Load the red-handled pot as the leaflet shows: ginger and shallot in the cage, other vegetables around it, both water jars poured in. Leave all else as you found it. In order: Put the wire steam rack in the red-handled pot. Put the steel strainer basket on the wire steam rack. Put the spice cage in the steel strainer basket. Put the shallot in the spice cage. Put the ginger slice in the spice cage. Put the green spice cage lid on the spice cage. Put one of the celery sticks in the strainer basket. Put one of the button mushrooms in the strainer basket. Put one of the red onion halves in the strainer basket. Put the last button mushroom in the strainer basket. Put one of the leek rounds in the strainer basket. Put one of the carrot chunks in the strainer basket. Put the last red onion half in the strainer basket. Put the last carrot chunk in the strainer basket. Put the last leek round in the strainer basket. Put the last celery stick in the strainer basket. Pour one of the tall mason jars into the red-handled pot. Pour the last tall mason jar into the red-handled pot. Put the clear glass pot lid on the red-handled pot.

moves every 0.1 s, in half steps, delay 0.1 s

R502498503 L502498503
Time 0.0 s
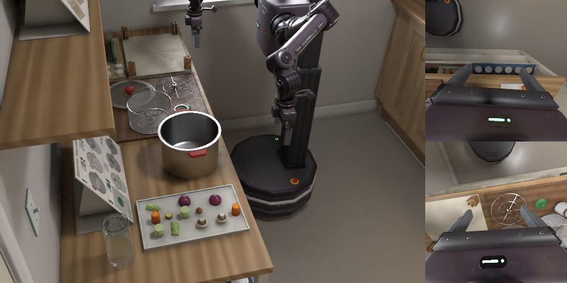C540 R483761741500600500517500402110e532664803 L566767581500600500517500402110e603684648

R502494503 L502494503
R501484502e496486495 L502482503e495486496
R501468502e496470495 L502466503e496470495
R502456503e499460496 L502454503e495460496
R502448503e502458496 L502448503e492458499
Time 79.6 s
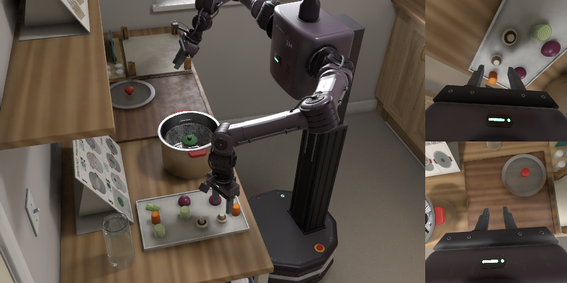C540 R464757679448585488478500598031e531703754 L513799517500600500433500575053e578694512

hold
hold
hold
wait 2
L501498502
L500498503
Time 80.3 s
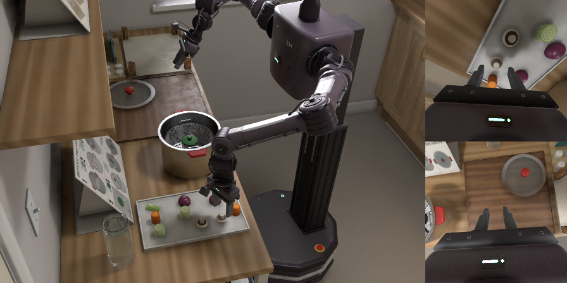C540 R464757679448584488478500598031e531703754 L513800517500600500433500575053e578695512

hold
hold
hold
L503514500
L504530499
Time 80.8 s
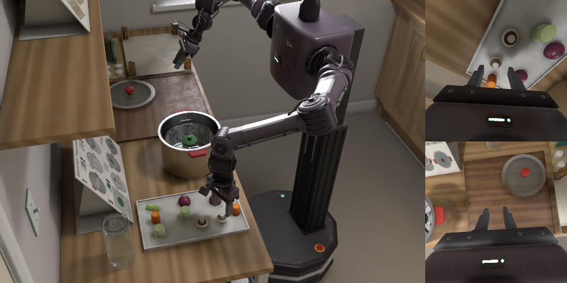C540 R464757679448584488478500598031e531703754 L512801518500600500433500575053e577695512

L503538498
L502540499
L503536500e491530501
L504528499500498500460e494528499
L503516498500498500460e494518502
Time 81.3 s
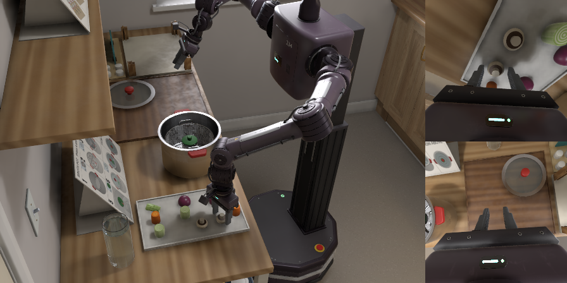C540 R464757679448584488478500598031e531703754 L513812517501600500433501574053e575702512

L502508499501500502460
hold
L503500500500500500460
L501498502500500500490
L501498502500500500490
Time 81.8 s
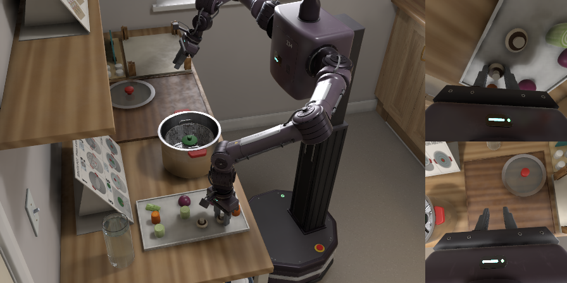C540 R464757679448584488478500598031e531703754 L513813517500600500433500574035e575703512

L503498500500500500490
L503498500498500501490
hold
L503498500500500500500
hold
hold
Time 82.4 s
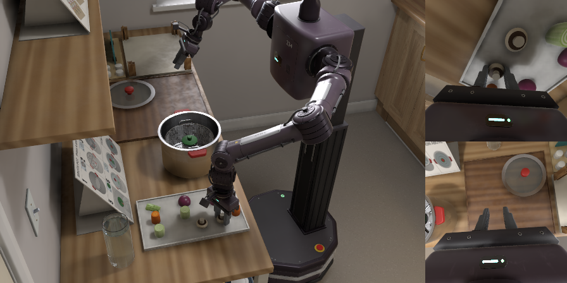C540 R464757679448584488478500598031e531703754 L513813517500600500433500574035e575703512

L500476500
L502450499
L503424500
L502406503
L502398503
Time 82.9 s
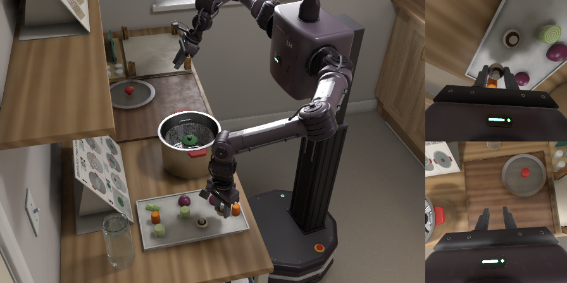C540 R464757679448584488478500598031e531703754 L513797517500600500433500574035e580696511

L502398506500502500500e511456502
L498404521502506499500
L493416542500512497500e491456511
L488440568499520498500e473456520
L482464590500526500500e460466524
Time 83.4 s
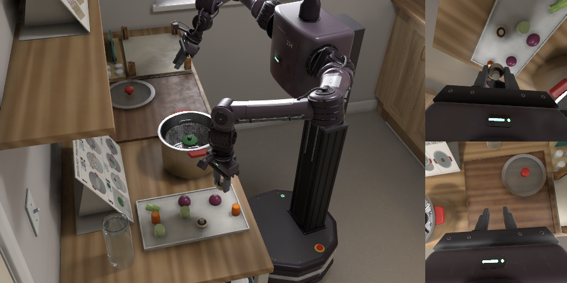C540 R464757679448584488478500598031e531703754 L511774526500600500440500580035e581684513

L480484601500530500500
L481494603500530500500
L483496602502530499500
L483496602503530500500e443476541
L481496603501530502500e441468551
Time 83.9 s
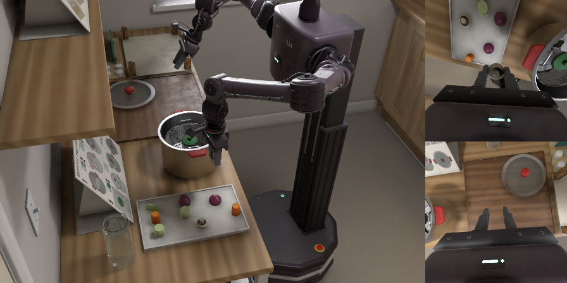C540 R464757679448585488478500598031e531703754 L505772554501600500465500594035e567679521

L481496603500530500500e439480552
L481496603500530500500e440492554
L482496600501530502500e444494556
L482496600501530502500
L483496599501530502500
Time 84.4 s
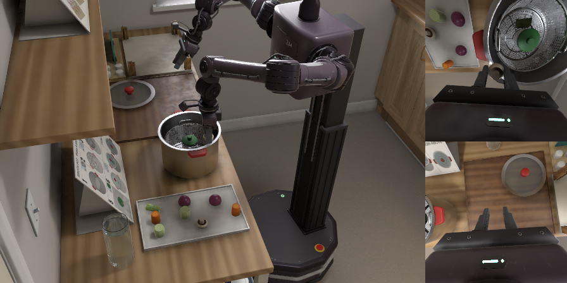C540 R464757679448584488479500598031e531702754 L499771583500600500493500600035e551675536

L486508587500526500500
L490522567500520500500
L494546539503512500500
L499568516503506500500
L501582502
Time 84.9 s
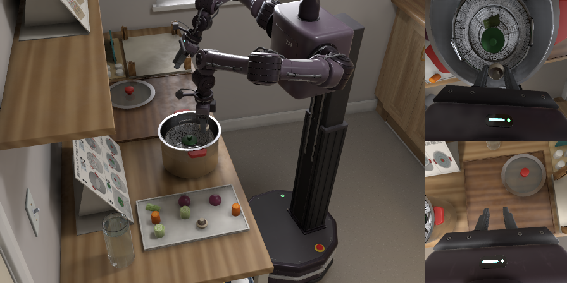C540 R464757680448584488478500598031e530702754 L496781598501600500510500600035e541681547

L503584500
L504582499
L504578499
L503562500
L503544498498500501510
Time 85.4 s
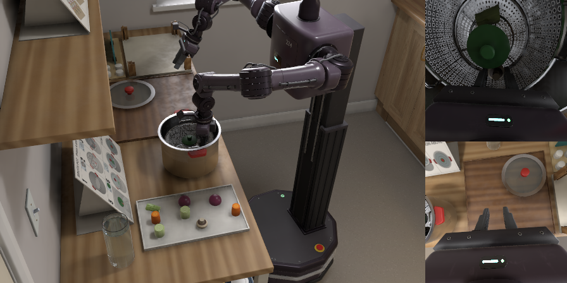C540 R464757679448585488478500598031e531702754 L496802599501600500510500600035e537694550

L503526498
L503512498
L502502499
hold
hold
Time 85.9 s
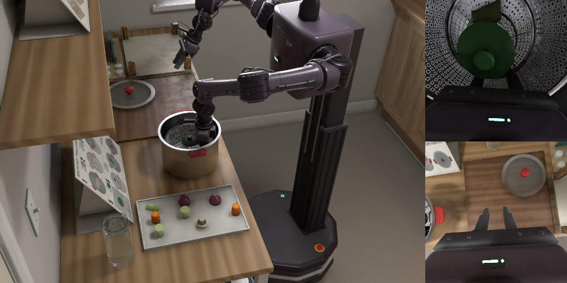C540 R464757679448584488478500598031e531702754 L496806598500600500510500600045e536697551

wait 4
L503498498
hold
hold
hold
L504476499501496502500
L504448499501490502500
L503422498500486500500
L503404498499482498500
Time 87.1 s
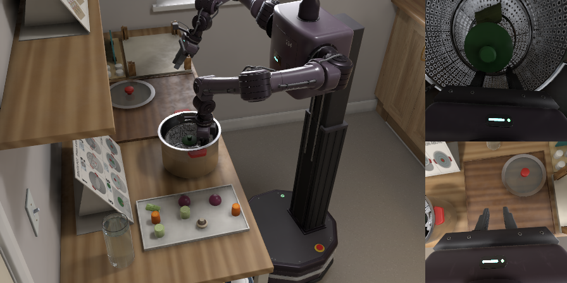C540 R464757679448585488478500598031e531702754 L496799598500600500505500600045e538691548

L505396489500480500500
L507398472500476500516
L512410449500474500500e538452464
L515428429500474500500e547444463
L518454410500474497500e551460455
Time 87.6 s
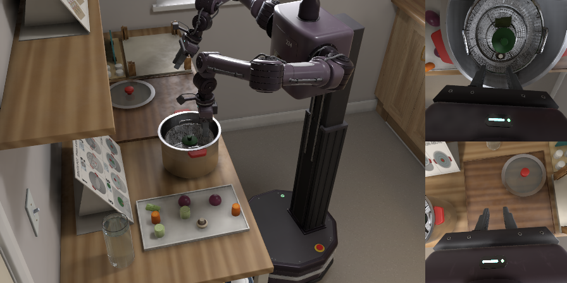C540 R464757679448585488478500598031e530702754 L497773591499600500483500599045e548677539

L522476397500476497500e553484447
L524494393500478500500e554500445
L522504395500478500500e552506449
L522514395500478500500
L522522397498478501500
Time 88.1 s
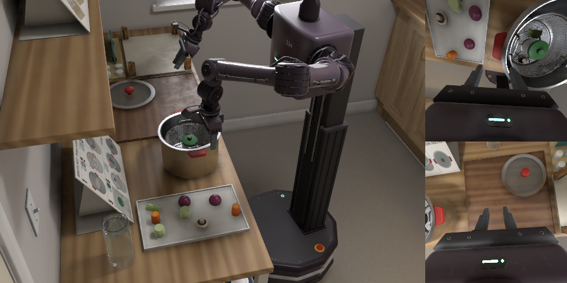C540 R464757679448584488478500598031e531702754 L503769563500600501462500592061e564676524

L520538409499478498500
L516552424500478500500
L513566443500478500500
L511574460498480501500
L507580475498480501500
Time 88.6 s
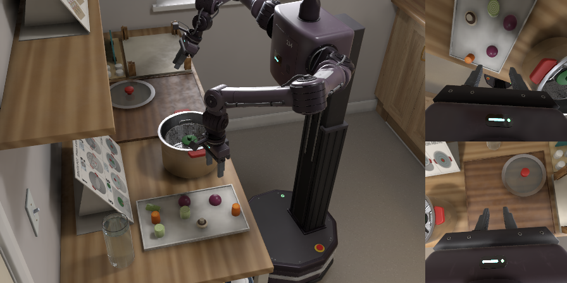C540 R464757679448584488478500598031e531702754 L507783542500600500443500582061e570685517

L505578489500482500500
L502564496500488500500
L502546499498492501500
L503524500
hold
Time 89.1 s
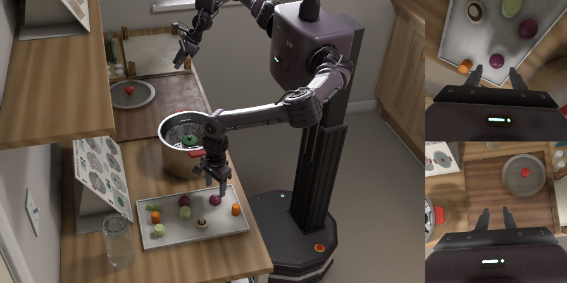C540 R464757679448585488478500598031e531702754 L507800539501600500433501574061e567693517

hold
L503512500
L503528500
L503538500
L502540503
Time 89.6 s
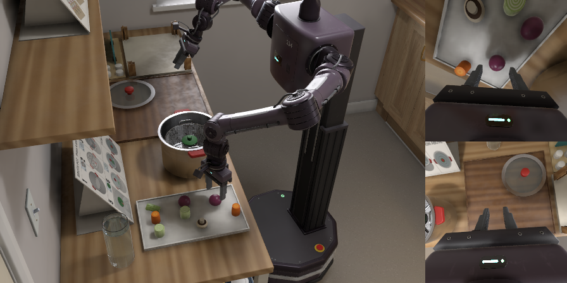C540 R464757679448584488478500598031e531702754 L507805540500600500433500574061e566696517

L502536503
L503526500501500502460
L503516500501500502460
L503508500500500500460
L503502500
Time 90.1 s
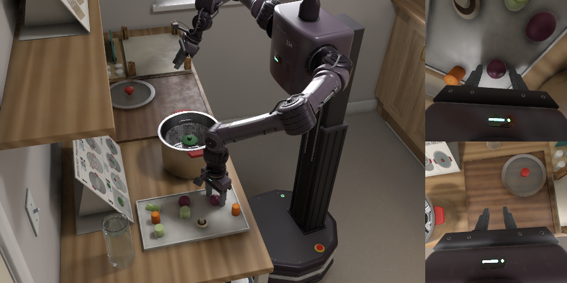C540 R464757679448584488478500598031e531702754 L507813540500600500433500575061e564700518

hold
L503500500500500500460
L502500499500500500490
L502498499500500500490
L502498499500500500490
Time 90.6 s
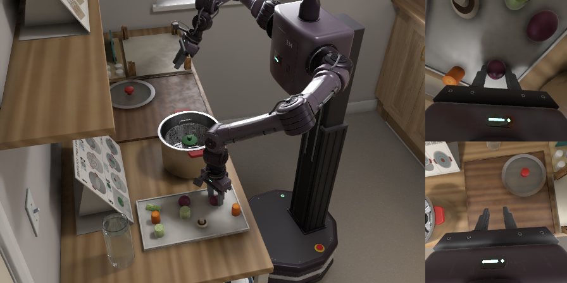C540 R464757679448584488478500598031e531702754 L507813540501600500433500575041e564700518

L503498500500500500490
hold
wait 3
L502476499
L502450499
L503424500e515460494
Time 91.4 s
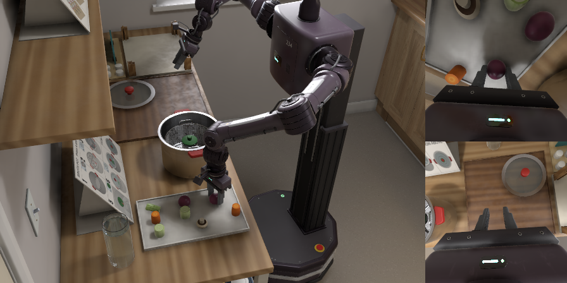C540 R464757679448585488478500598031e531702754 L507808540500600500433500575041e566698517

L503406500e519448496
L501396502500500500500
L501396504
L489402518
L475416533500502500500
